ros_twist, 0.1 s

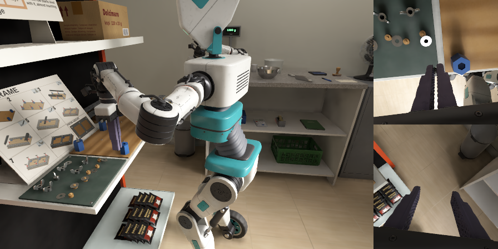R 374 -354 132, 41 -20 -89, -44 -90 0, 58. L 244 437 59, 0 1 -100, 40 -92 -1, 6. Base. Camera -311 896 435, 46 -79 -40, -87 -50 -1

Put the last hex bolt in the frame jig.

right_twist: {linear: {x: 0.000, y: 0.000, z: 0.000}, angular: {x: 0.00, y: 0.00, z: 0.00}}
right_gripper: {position: 0.058}
left_twist: {linear: {x: 0.036, y: -0.104, z: 0.000}, angular: {x: -0.01, y: 0.02, z: -0.05}}
left_gripper: {position: 0.000}
cmd_vel: {linear: {x: 0.000, y: 0.000}, angular: {z: 0.00}}
